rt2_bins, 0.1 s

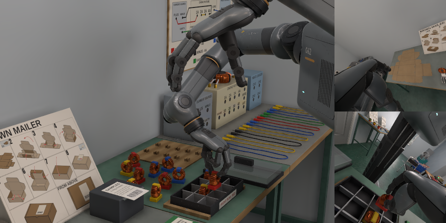R 330 -195 110, -5 4 -100, -77 63 7, 15, tips 17 31 123, 25 62 124, 6 62 124, -13 42 57. L 493 353 503, 0 0 -100, -100 0 0, 96, tips 17 13 122, 29 -106 123, 6 -107 125, -18 -107 121. Base. Camera 690 1203 687, -14 -95 -27, -99 14 1

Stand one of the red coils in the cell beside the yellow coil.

0 128 128 127 128 128 128 254 128 128 128 128 128 128 128 128 128 128 128 128 128 128 128 128 128 128 0 128 128 128 128 128 128 128 128 128 128 128 128 128 128 128
